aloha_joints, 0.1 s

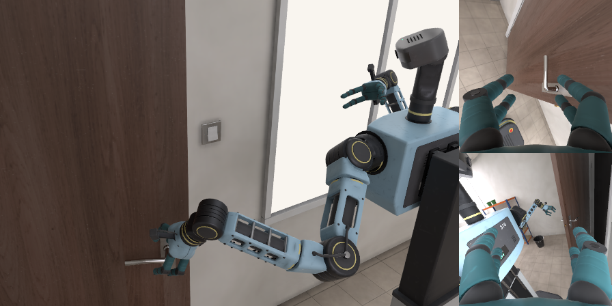R joints 32 25 1 118 128 -94 75, 331 -102 1347, -35 93 -7, 89 31 -32, 112, tips 19 -66 131, 19 66 131, -19 66 131, -19 -66 131. L joints -46 35 88 96 -103 82 -70, 193 715 1122, 61 23 -75, 77 -36 52, 66, tips 18 41 131, 19 -41 131, -19 -42 131, -19 42 131. Torso joints 829. Camera -604 1062 1820, 75 -50 -44, -54 -84 3
[-0.796, 0.609, 1.538, 1.681, -1.798, 1.423, -1.220, 0.59, 0.018, 0.041, 0.131, 0.019, -0.041, 0.131, -0.019, -0.042, 0.131, -0.019, 0.042, 0.131, 0.556, 0.444, 0.020, 2.057, 2.239, -1.639, 1.308, 1.00, 0.019, -0.066, 0.131, 0.019, 0.066, 0.131, -0.019, 0.066, 0.131, -0.019, -0.066, 0.131, 0.829]

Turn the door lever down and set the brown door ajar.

[-0.813, 0.608, 1.577, 1.668, -1.780, 1.451, -1.241, 0.59, 0.018, 0.041, 0.131, 0.019, -0.042, 0.131, -0.019, -0.041, 0.130, -0.019, 0.042, 0.130, 0.557, 0.444, 0.020, 2.056, 2.239, -1.639, 1.309, 1.00, 0.019, -0.066, 0.131, 0.019, 0.066, 0.131, -0.019, 0.066, 0.131, -0.019, -0.066, 0.131, 0.829]
